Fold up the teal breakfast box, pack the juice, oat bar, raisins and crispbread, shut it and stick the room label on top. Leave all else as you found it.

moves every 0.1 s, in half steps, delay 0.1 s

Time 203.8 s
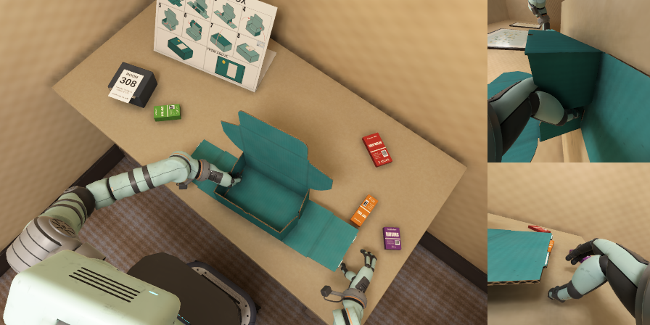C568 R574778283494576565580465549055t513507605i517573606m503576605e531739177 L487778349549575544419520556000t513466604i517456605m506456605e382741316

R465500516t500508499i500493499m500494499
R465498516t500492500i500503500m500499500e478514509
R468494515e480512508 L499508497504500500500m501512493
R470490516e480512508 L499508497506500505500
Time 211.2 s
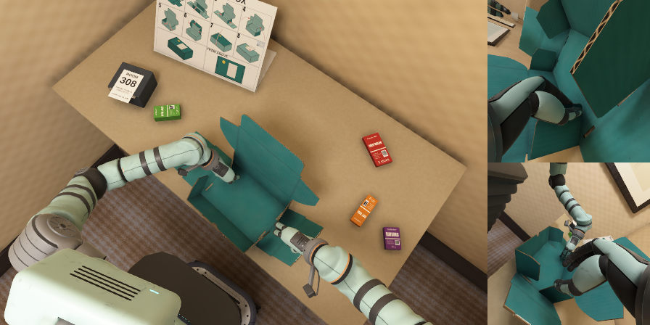C568 R519742293487597520429477566023t513522604i517557605m504558605e573661219 L483778349519594527421499562000t519467604i514458604m503462602e390735327

R451524509502498487500i500502500m500501500 L476492513491508505500t499484494i502511495
R457532514502500487500t500499500 L476494513497506501500
R464538518504500487500 L480494513500506500500
R473540518504500488500 L486494511499506497500
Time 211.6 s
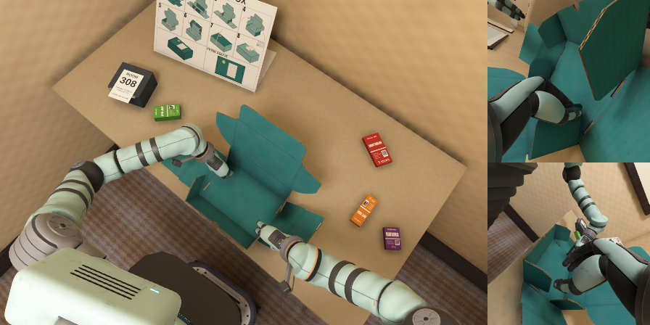C568 R509748296496598521426483566025t513520605i518558605m504558605e567654239 L478776351518596521425499566000t519467605i514458604m503462602e389731330

R483540512502500492500 L488496510
R490536506 L492498507500502500500
R496522500
hold
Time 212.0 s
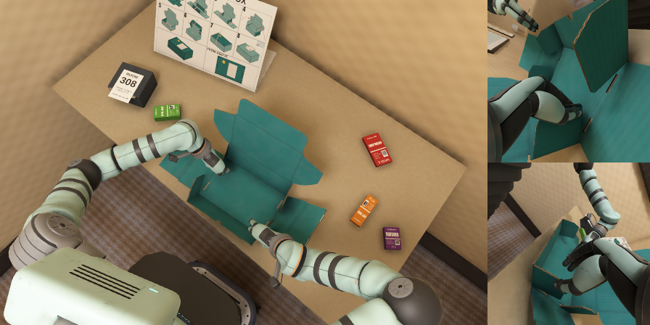C568 R506757298501598522426486565026t513520604i518558605m504558605e562659250 L476776353519596520427500568000t519467605i514458604m503462602e388730331

hold
hold
Lt500485494
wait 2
R501496498
hold
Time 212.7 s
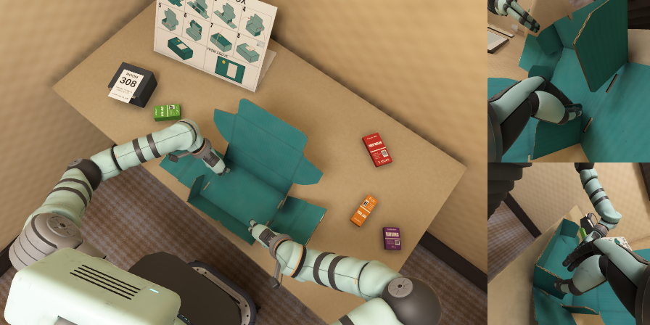C568 R506758298501598522426486565026t513520604i518558605m504558605e562660250 L476776353519596520427500568000t519467605i514458604m503462602e388730331

hold
hold
R507510517500484500500t500505500i500496500m500495500
R516524530500470500500
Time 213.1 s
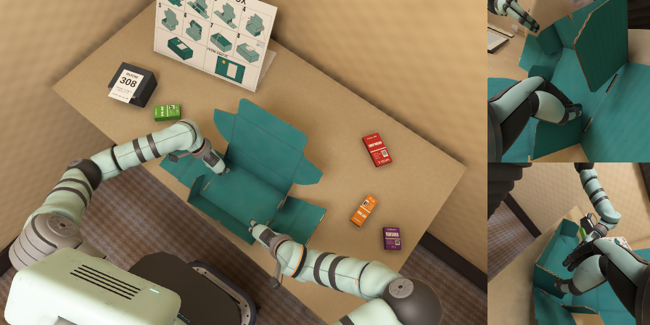C568 R506758299500597522424486564025t513520604i518558605m504558605e562660250 L476776353519596520427500568000t519467605i514458604m503462602e388730331

R521532526500478500500t500505500i500496500
R518532518t500504500i500496500m500495500
R508522511t500504500i500496500m500495500
R500510504t500504500i500496500m500495500
